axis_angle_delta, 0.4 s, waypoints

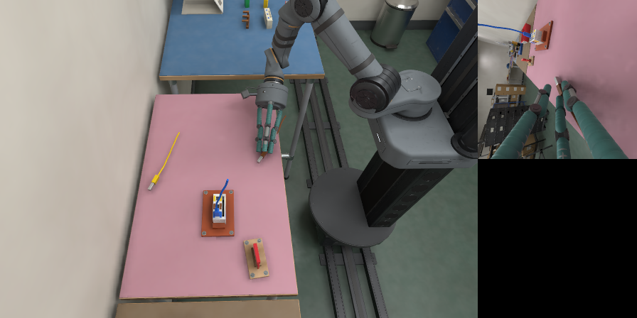R 499 102 23, 15 86 -49, 81 -39 -44, 27. Base. Camera 594 672 811, -1 -56 -83, -100 2 0

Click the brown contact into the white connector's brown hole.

position: -0.1 0.1 -0.6; rotation: -0.71 0.01 0.71 0.7; gripper: 0.0
base: 0.0 0.0 0.0
